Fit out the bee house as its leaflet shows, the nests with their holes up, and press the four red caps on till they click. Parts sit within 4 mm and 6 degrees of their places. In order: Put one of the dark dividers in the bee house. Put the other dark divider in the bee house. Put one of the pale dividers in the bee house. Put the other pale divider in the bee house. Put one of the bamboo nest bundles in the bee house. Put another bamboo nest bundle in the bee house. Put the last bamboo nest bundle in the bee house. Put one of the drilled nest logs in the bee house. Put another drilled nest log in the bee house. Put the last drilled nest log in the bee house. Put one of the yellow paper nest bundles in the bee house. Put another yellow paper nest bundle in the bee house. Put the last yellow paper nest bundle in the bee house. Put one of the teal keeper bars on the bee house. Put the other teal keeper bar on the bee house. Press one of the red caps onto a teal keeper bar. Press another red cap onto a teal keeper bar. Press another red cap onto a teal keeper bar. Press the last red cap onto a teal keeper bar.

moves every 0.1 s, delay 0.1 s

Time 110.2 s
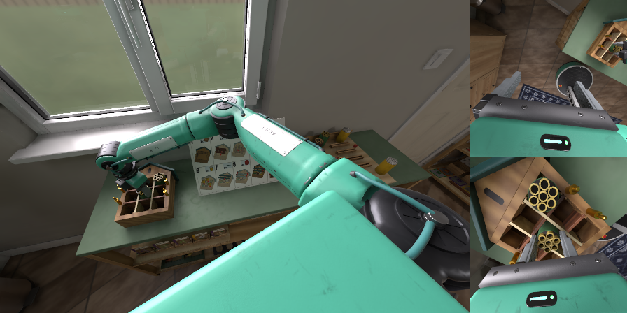C548 R408644329500600500588500453044e498566346 L336557266501600500588500548110e359510176 E472548

hold
hold
R501499500
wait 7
R501499500500500500510
R501499500500500500508
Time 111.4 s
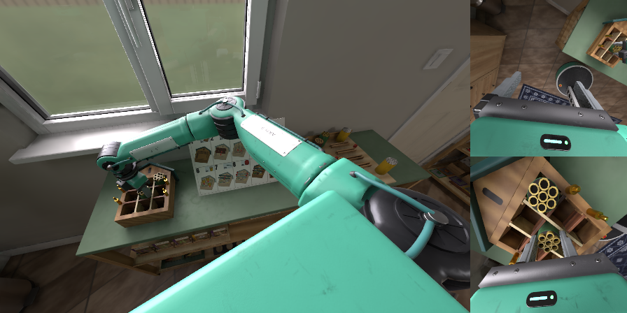C548 R408644329500600500588500453044e497566346 L336557266501600500588500548110e359510176 E472548

hold
hold
R502497499
R503490499
R504481500500501500500
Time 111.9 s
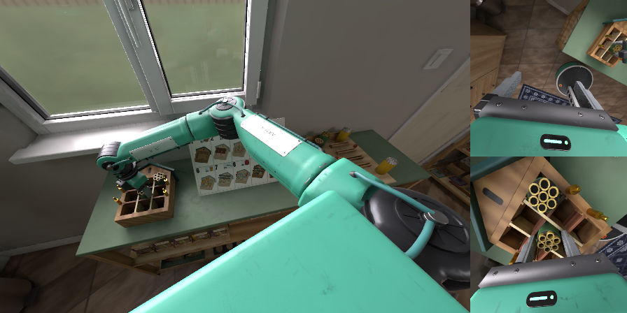C548 R408644329500600500588499453052e497566346 L336557266501600500588500548110e359510176 E472548

R506466502
R510454503
R516450506500501500500
R522451508
R528454511499502500500
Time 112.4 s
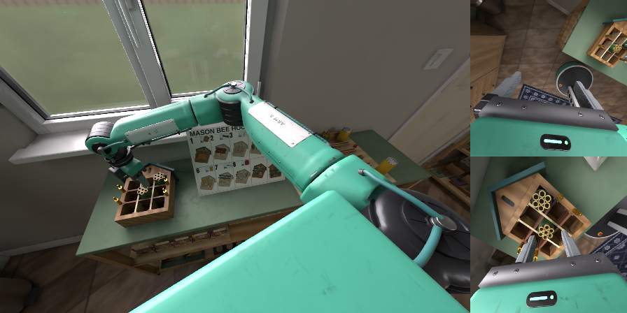C548 R413625331500600500587500451052e503555350 L336558266501600500588499548110e359510176 E472548

R534458513499502500509
R539464515500502500500
R542468516500503500500
R545473518500503499500
R546477519500503499500
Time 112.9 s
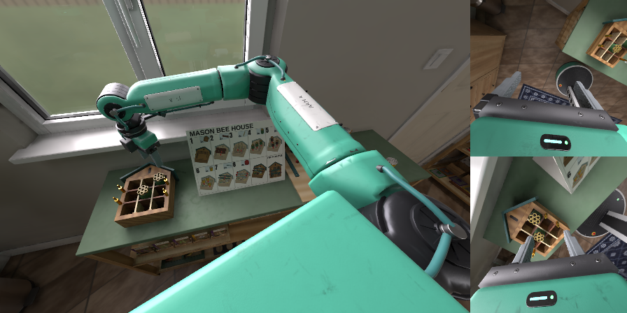C548 R431603338500600500585500448061e523543358 L336557266501600500588499548110e359510176 E472548

R548482519499503499500e547491508
R550485519500503500500e547491505
R550487520500503500500
R551488520500503499500
R551490520500503499500
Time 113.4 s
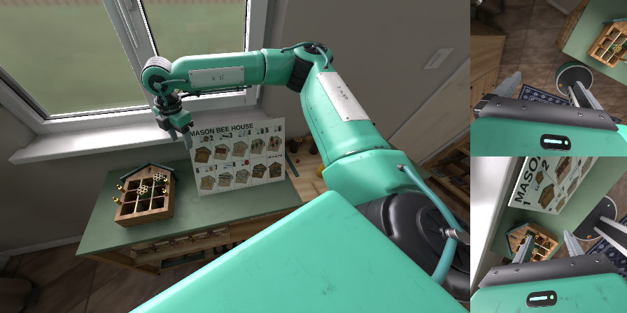C548 R457593349500600500582500443061e550538361 L335557266501600500588499548110e359510176 E472548

R551492520500503500500
R551494521500503500500
R552495521500503499500e547503491
R552496521500503499500e547502488
R551498520500503500500
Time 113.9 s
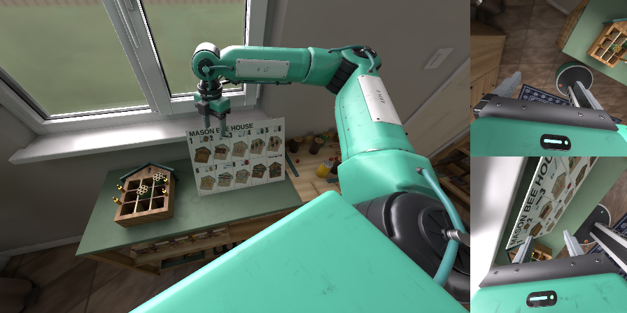C548 R484589360500600500579500438061e578539358 L335557266501600500588499548110e359510176 E472548

R551499520500504500500
R551499520500503499500
R551499520500503499500
R551499520500503500500e536506480
R551499520500503500500
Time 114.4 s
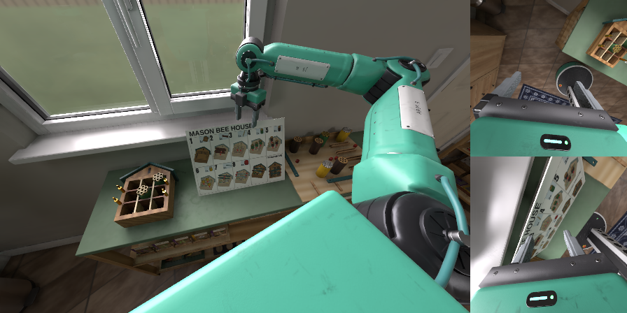C548 R512588372500600500575500434061e602544349 L335557266501600500588500548110e359510176 E472548

R551499520500504499500
R551501520500503499500
R550501520500503500500
R550501519500503500500
R550501519501503499500
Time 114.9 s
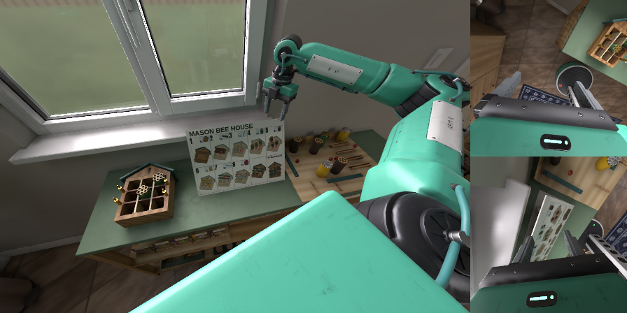C548 R540589384500600499571500429061e620549337 L335558266501600500588500548110e358510176 E472548

R550503520501504499500
R550504520500503500500
R550505519500503500500
R550507520500503499500
R549508519500503499500
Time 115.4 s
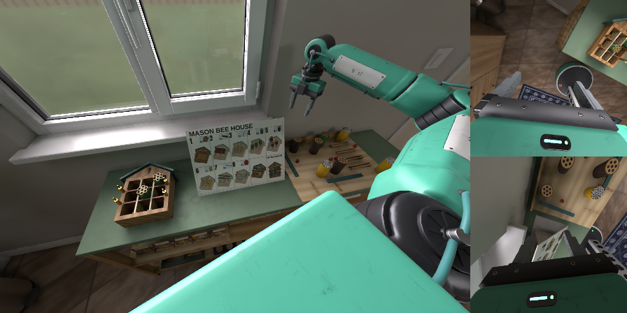C548 R568591395499600499566500425061e629553327 L335557266501600500588500548110e358510176 E472548

R549510519501503500500
R549513519501503500500
R548516518501503499500
R546519518501503499500
R544522518500503500500
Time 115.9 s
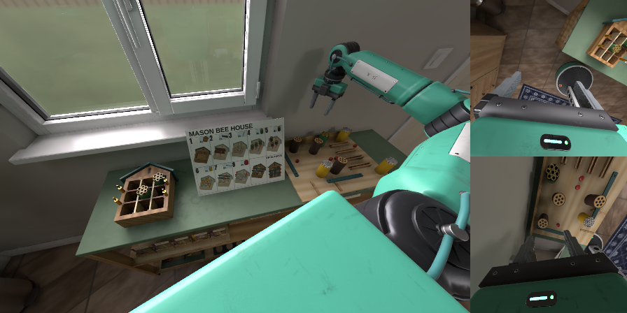C548 R595598406500600500562500421061e633556322 L335557266501600500588500548110e358510176 E472548

R541527517500503500500
R538532515501503499500e496499505 Le500499503
R533537513
R527540511501501500500
R520546508501501500500
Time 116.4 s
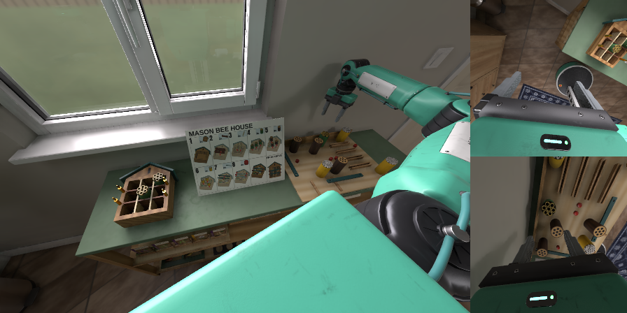C548 R617614415500600499558499418061e632556323 L335557266500600500588500548110e358510176 E472548

R513545505
R506533503501501499500
R502520501
R500509499
hold
